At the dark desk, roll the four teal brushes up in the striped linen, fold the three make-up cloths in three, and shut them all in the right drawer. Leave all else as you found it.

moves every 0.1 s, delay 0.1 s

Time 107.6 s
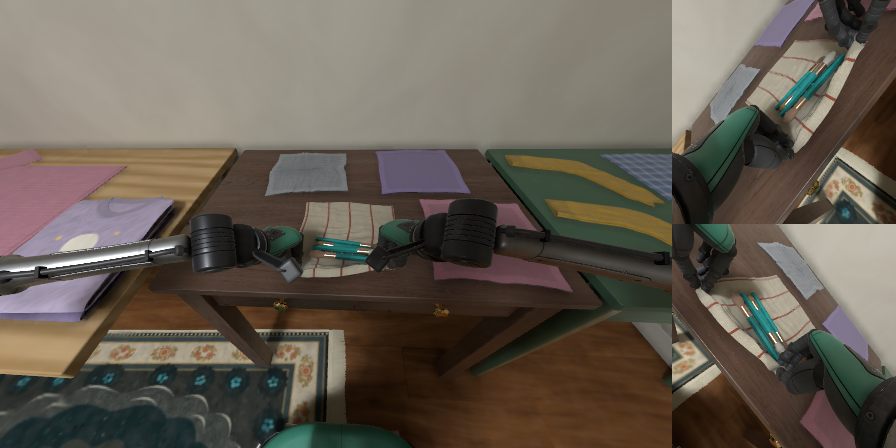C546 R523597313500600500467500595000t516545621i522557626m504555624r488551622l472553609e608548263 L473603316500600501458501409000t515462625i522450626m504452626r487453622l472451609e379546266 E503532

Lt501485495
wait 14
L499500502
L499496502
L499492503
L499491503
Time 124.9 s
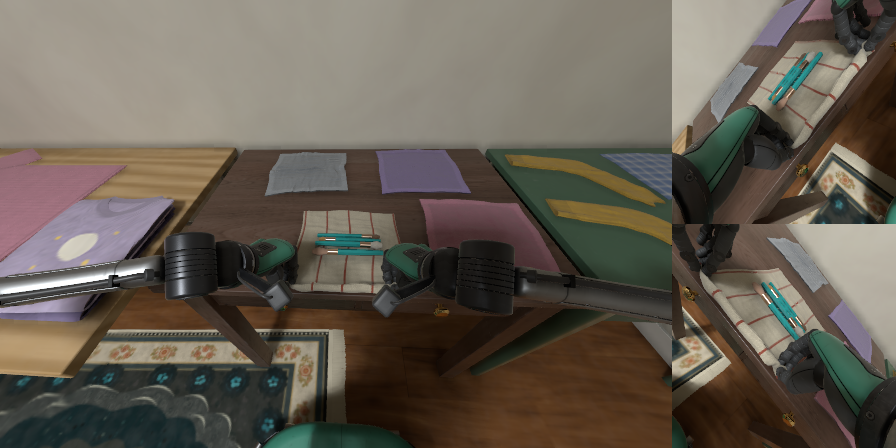C546 R524601302499600500467500595000t516545621i522558625m504557625r488555622l471558610e611550257 L472601306500600500458500409000t515461624i521446626m504448625r487448622l471445610e376545260 E503532

Rt499482503i500510501r500510500l500507500 Lt500511501i500487500m500488501r501491500l501493499
Rt499492501i500504500l500505500 Li500493500r501494500l501494499
Rt500498500i500501500m500501500 Lt500502500r500496500
hold
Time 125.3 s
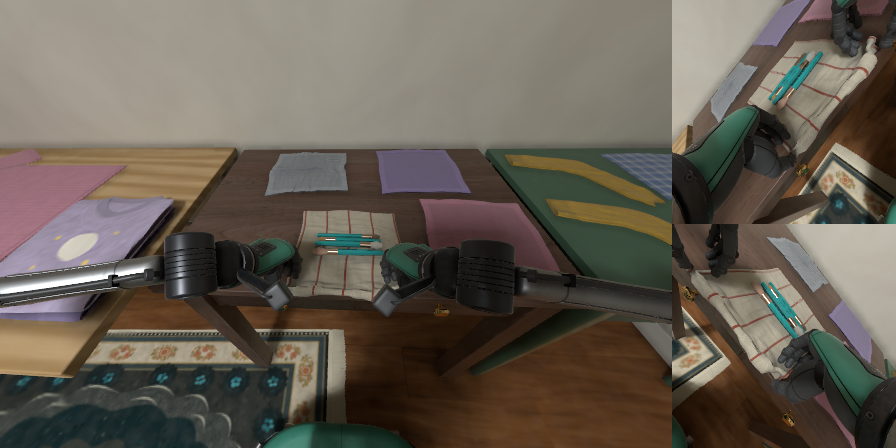C546 R524601302499600500467500595027t515526624i521568625m504568626r488567622l472568609e611550257 L472601306500600500458500409025t515473625i521433625m504434625r488435622l472433609e376545260 E503532

hold
hold
R500494503 L499496502
R502486504 L499489504
R505480506500499500500 L498484505e509493516
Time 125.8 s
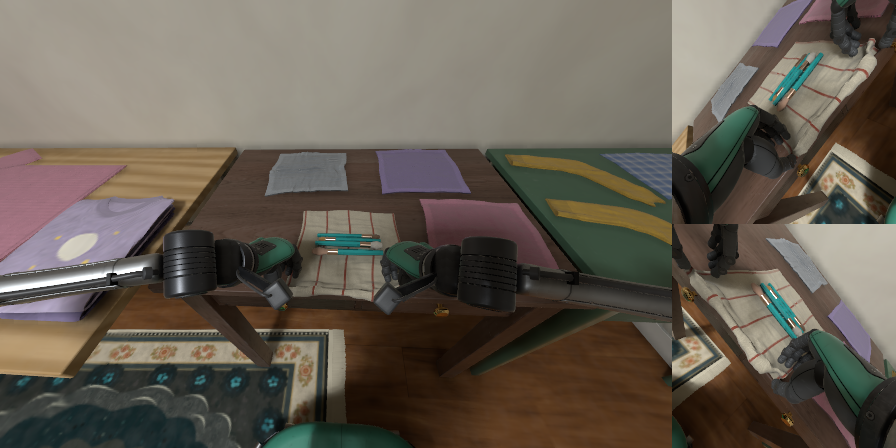C546 R525599302499600500467500595027t515526624i521567625m504568625r488568622l472570609e611549257 L472600307500600500458500409025t515473624i521433625m504433626r487433622l472431609e376544260 E503532

R508481508500497500500 L498484506500499500500e511492518
R512485511500493500500 L501488508500497500500
R516490514499490500500 L505493509499495500500
R521493516499488500500 L509496510499494500500
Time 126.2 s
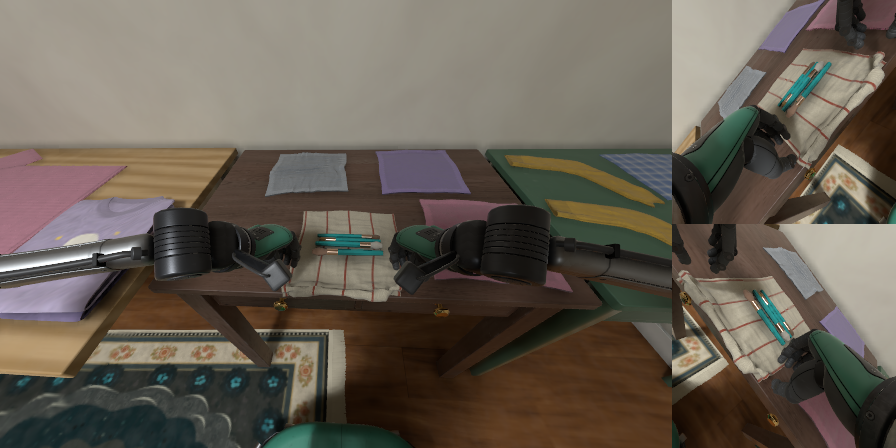C546 R529592305500600500461500592027t515526624i521567625m504568625r488568622l472570609e614545255 L472594309500600501461501408025t515473624i521433625m504433626r487433622l472431609e376542261 E503532

R524494518500487500500 L512497511500493500500
R527495518500487500500 L515497511500493500500
R527496519500487501500 L517498511500494500500
R527497520500488501500 L519499512499494500500
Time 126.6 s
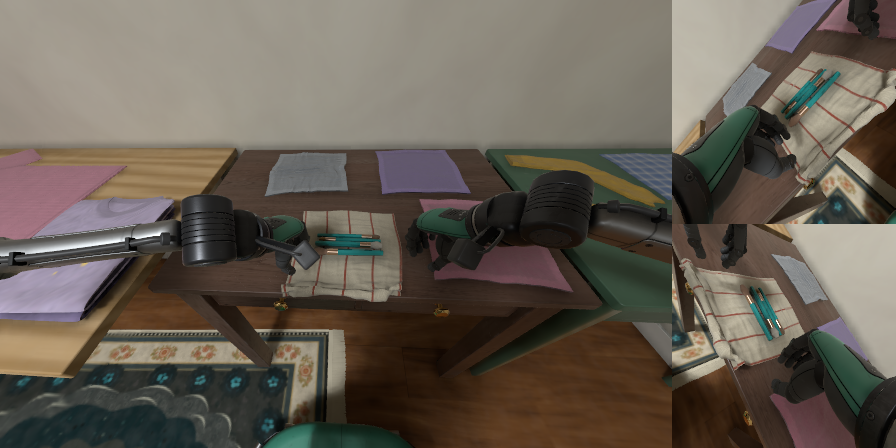C546 R539589312500600500445500584027t515526624i521567625m504568625r488568622l472570609e618541247 L478592313500600501470500405025t515473624i521433625m504433626r487433622l472431609e381543269 E503532

R526499521500487500500 L521500512499494500500
R524500521500487500500 L522501512500494499500
R521500521500487500500 L522501512500494499500
R517501522500487500500 L521503511500493500500
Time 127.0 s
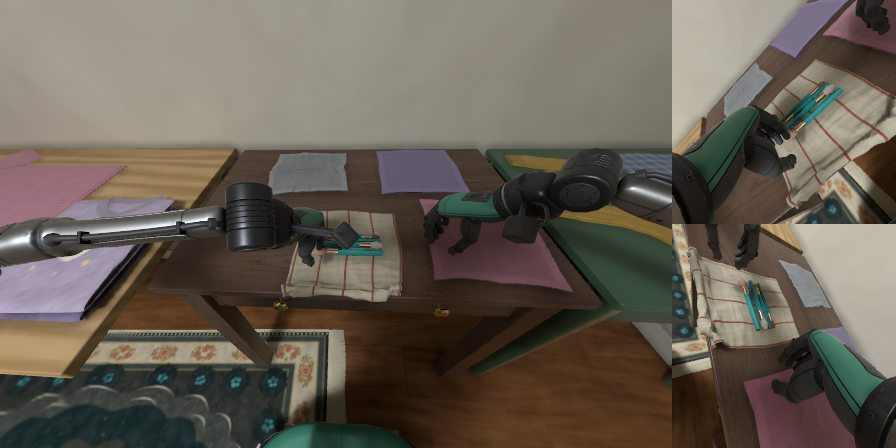C546 R550588320499600500432500573027t515526624i521567625m504568625r488568622l472570609e619540243 L486591317500600500478500403025t515473624i521433625m504433626r487433622l472431609e390545279 E503532

R514502523500487500500e502495494 L521505511500493500500e543500530
R511503524500487500500 L521509512500493500500
R510502525500487499500 L522512513500493500500
R507504524500488499500 L522515511499494500500
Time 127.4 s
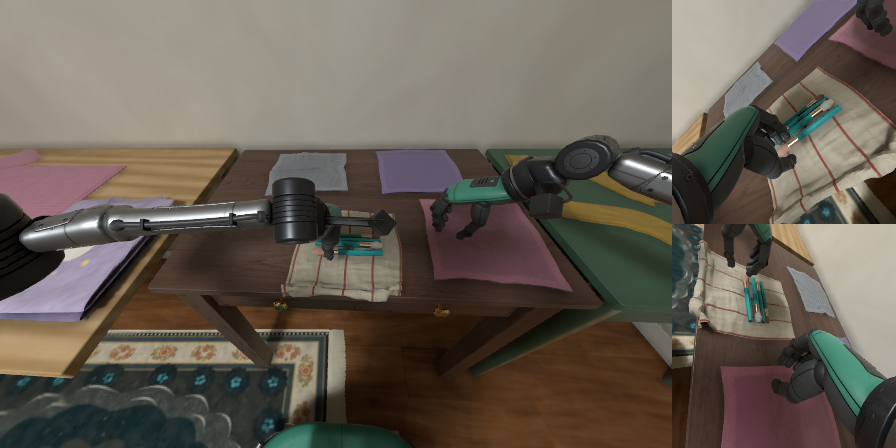C546 R556588329499600500419499559027t515526624i521567625m504568625r488568622l472570609e618539247 L495592321500600501487500401025t515473624i521433625m504433626r487433622l472431609e401546286 E503532

R505504522500490500500 L520515509500495499500
R503504518500492500500 L515512507500496499500
R502503513500494500500 L510508506500497500500
R500502507 L504505504
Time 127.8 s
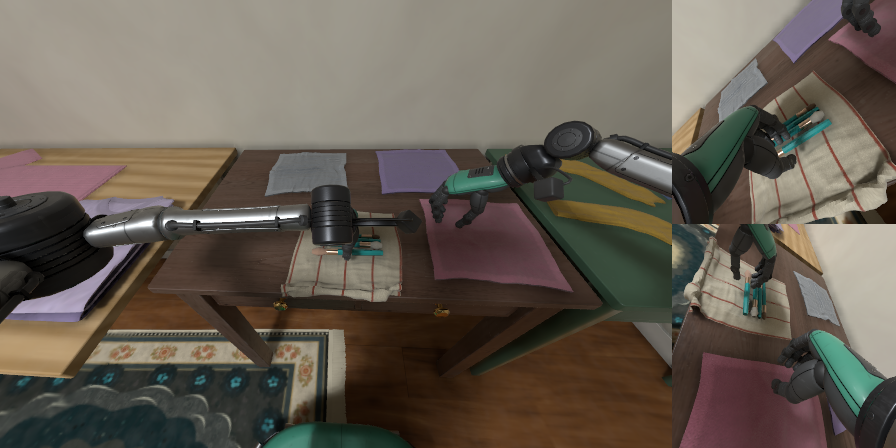C546 R558589336500600500412500548027t515526624i521567625m504568625r488568622l472570609e614541255 L503597324500600500494500400025t515473624i521433625m504433626r487433622l472431609e411549291 E503532

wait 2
L499502501
hold
R499502502 L499503502
L499506502
